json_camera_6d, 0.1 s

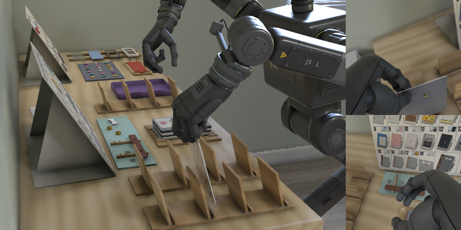R -17 -135 1347, 39 88 -28, -92 37 -10, 26, tips 15 27 124, 24 67 125, 7 67 125, -10 40 66, -21 39 60. L 40 37 973, 6 75 66, 94 -27 22, 0, tips 15 -42 123, 23 -52 125, 7 -53 125, -10 -40 62, -21 -40 56. Base. Camera 531, 0 -94 -33
{"right": {"position": [-0.017, -0.135, 1.347], "rotation": [-0.016, -0.299, -0.954, -0.922, 0.374, -0.101], "gripper": 0.026, "thumb": [0.015, 0.027, 0.124], "index": [0.024, 0.067, 0.125], "middle": [0.007, 0.067, 0.125], "ring": [-0.010, 0.040, 0.066], "little": [-0.021, 0.039, 0.060]}, "left": {"position": [0.040, 0.037, 0.973], "rotation": [-0.340, -0.606, 0.719, 0.939, -0.265, 0.221], "gripper": 0.000, "thumb": [0.015, -0.042, 0.123], "index": [0.023, -0.052, 0.125], "middle": [0.007, -0.053, 0.125], "ring": [-0.010, -0.040, 0.062], "little": [-0.021, -0.040, 0.056]}, "base": [0.000, 0.000, 0.000]}

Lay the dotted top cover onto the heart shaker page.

{"right": {"position": [-0.017, -0.135, 1.347], "rotation": [-0.016, -0.299, -0.954, -0.922, 0.374, -0.101], "gripper": 0.026, "thumb": [0.015, 0.026, 0.124], "index": [0.023, 0.067, 0.125], "middle": [0.007, 0.067, 0.125], "ring": [-0.010, 0.041, 0.066], "little": [-0.021, 0.039, 0.060]}, "left": {"position": [0.040, -0.002, 1.024], "rotation": [-0.340, -0.605, 0.720, 0.939, -0.266, 0.220], "gripper": 0.000, "thumb": [0.021, -0.078, 0.102], "index": [0.019, -0.032, 0.115], "middle": [0.004, -0.035, 0.114], "ring": [-0.010, -0.040, 0.059], "little": [-0.021, -0.041, 0.054]}, "base": [0.000, 0.000, 0.000]}
